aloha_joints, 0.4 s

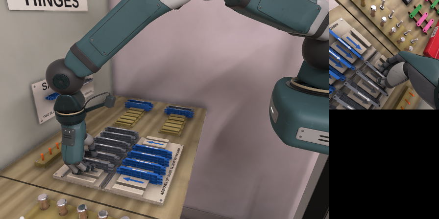R joints -31 61 71 48 -67, 568 276 45, 8 -60 -80, -10 79 -60, 16, tips 15 31 124, 24 62 125, 7 62 125. Torso joints 635. Base. Camera 215 647 414, 34 -85 -41, -92 -39 4
[-0.541, 1.065, 1.235, 0.840, -1.161, 0.17, 0.015, 0.031, 0.124, 0.024, 0.062, 0.125, 0.007, 0.062, 0.125, 0.635, 0.000, 0.000, 0.000]

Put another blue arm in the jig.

[-0.546, 1.056, 1.233, 0.851, -1.156, 0.14, 0.015, 0.035, 0.124, 0.024, 0.062, 0.125, 0.006, 0.061, 0.125, 0.635, 0.000, 0.000, 0.000]
